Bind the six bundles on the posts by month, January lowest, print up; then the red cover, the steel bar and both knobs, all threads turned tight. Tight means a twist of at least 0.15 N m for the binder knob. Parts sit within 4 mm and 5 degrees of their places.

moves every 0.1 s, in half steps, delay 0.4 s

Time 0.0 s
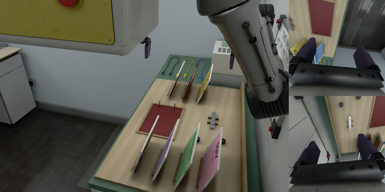C531 R589595446500600500405500532094e573577371 L489593479500600500405500532094e407552474

hold
B500500506
B500500520
B500500538
B500500552
B500500558
B500500555
B500500545
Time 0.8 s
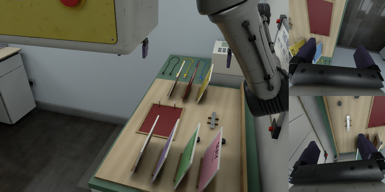C531 R588595449500600500405500530094e573577374 L486593479500600500405500530094e405552473

B500500528
B500500511
hold
hold
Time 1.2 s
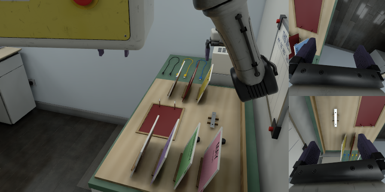C531 R571595471500600500401500512094e571577392 L466593481500600500401500512094e389552462

hold
hold
R483502504500500497500 L486504491495508493460
R462504508499500494500e495500512 L471510479492516485460
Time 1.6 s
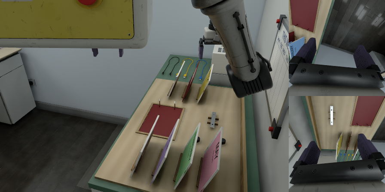C531 R567595474500600500400500509094e569577397 L462593481500600500400500509094e384552458

R436506514498502490500e499494520 L448516465489524478460
R421506517499504486500e497490532 L436520452489532473460
R401510516500504482500e492490538 L421520439493540471460
R387514508501502480500e488490542 L412522427497544469463
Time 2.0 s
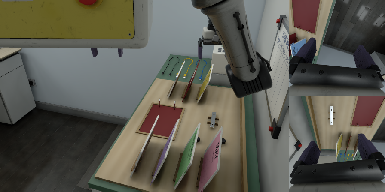C531 R565595474501600500400501509094e569577398 L460593480504600498401504513094e382552457

R383516499507504480500e484492541 L411524423502546473500
R384518492511504481500e480494540 L413526423508546481500
R388522482514504480500e472500534 L416530420513548487500
R388524472518504481500e467502530 L416538420515548494500
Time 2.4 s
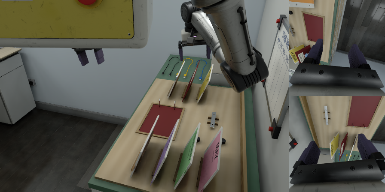C531 R546597478514599499402514511094e568575404 L445598468522597488410525537060e362552446

R391528462523504485500e460510516 L417546421519550503500
R398532454525504489500e455518504 L422550422521552509500
R403536445525502495500e452526489 L422556422520556517500
R408538439525502498500e451532472 L424558429519556521500
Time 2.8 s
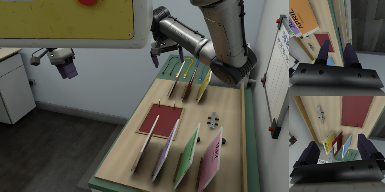C531 R524600476527596506405526515094e563574412 L429603453530594486430532564036e340546429

R413540430526502503500e453534456 L436552439518550523500
R416540423525502510500e460532448 L449544452516542521500
R422540419523500516500 L466530469513530516500
R424538416520500519500 L478518482508518509500
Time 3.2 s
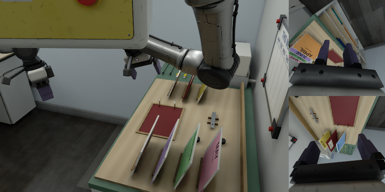C531 R501607466536591522408531523094e553578414 L411614436519598490460517590036e330540417

R425534412516502524500 L489510491503508505500
R427532406513502529500e481520432 L495504496
R429528404510502532500e485514433
R428524402506502534500e485512430 L500498503500500500500
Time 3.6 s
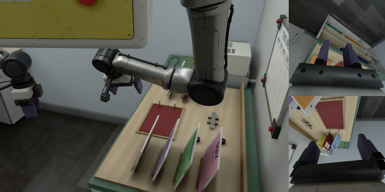C531 R480617447529587540406518530094e544585403 L399624425502600499491501600036e327539411

R425518399501502537500e484510429
R427510400496504539500e484508432
R425502399495506540500e484504432
R424496398492506540500e481500432 L500500500
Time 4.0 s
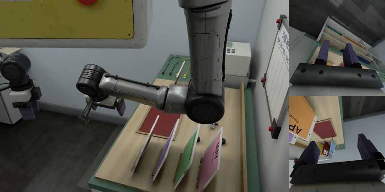C531 R464624426511587548406494532094e539589388 L398625424500600500493500600036e327540411

R423490399488508542500e480498434
R422482404485508543500e477496437
R422472406483510543500e473494439
R420464408481510542500e472490440
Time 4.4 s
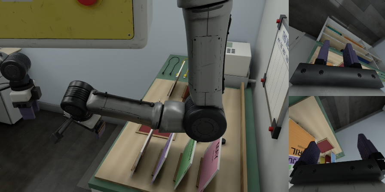C531 R448625403487588546413468536094e535591372 L398624424500600500493500600036e327540411

R419456412478512542500e466488441
R417448415477514543500e463486441
R418440424475516542500e462484442
R417432431473518542500e458480441
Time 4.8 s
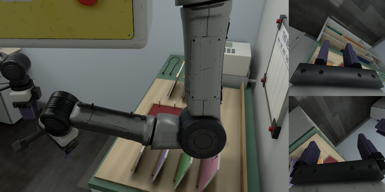C531 R431620382462585538430447547094e530590358 L398625424500600500493500600036e327540411

R419424441471522544500e455474442 L500500500
R422422450470524543500e455470442
R431428464471524538500e455470447
R444438477474522531500
